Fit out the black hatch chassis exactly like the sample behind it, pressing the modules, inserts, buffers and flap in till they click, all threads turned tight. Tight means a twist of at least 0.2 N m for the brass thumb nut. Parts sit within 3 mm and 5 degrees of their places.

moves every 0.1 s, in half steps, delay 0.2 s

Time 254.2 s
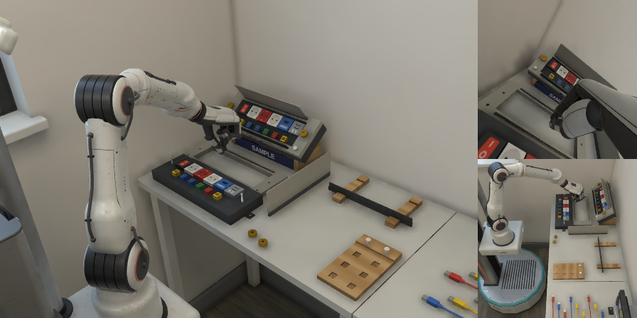C531 R468707612508599508575488565000t521557676i525574679m509561600r486557589l471556580e422605488

R528508514511564512500t499482500i497523501m500500505r500500503l500500503
R526512512512570511500t500486500i497516500r500500503l500500503
R522516508513574509500t500494500l500500502
R518518507516574506500
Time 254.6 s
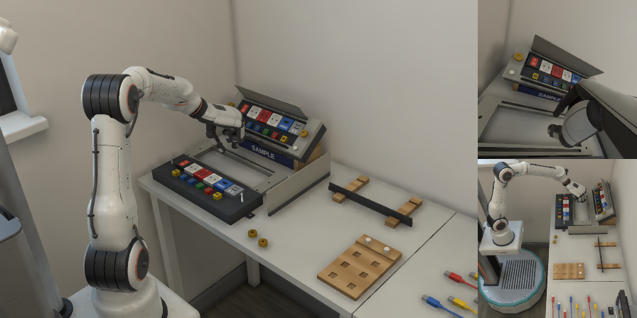C531 R474709615505599514598492520017t521540676i522594678m509561605r486557593l470556584e424609498

R516522506516572503500
R512526505516574500500
R507530504516574500500t500501500
R506532502515570498500
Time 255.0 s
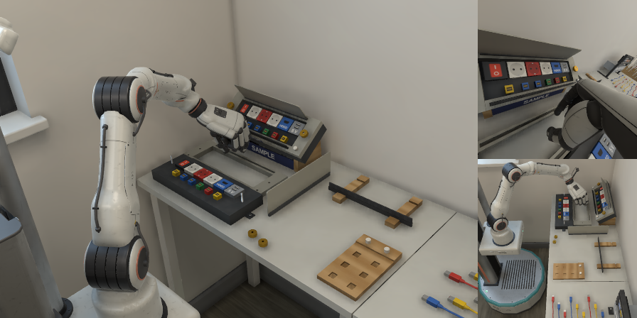C531 R477714617513597523594496465017t521539676i522594678m509561605r486557593l470556584e424617512

R503536503514566496500
R500540503511550496500
R503540503504524498500
R507532504
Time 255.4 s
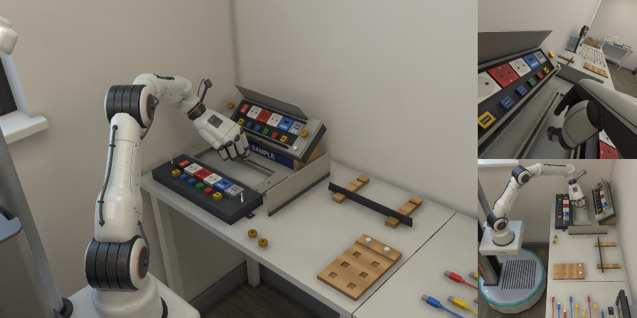C531 R478721619524594524572500430017t521540676i522594678m509561605r486557593l470556584e425629525

R509522505
R512510508
R516502512
R520498517
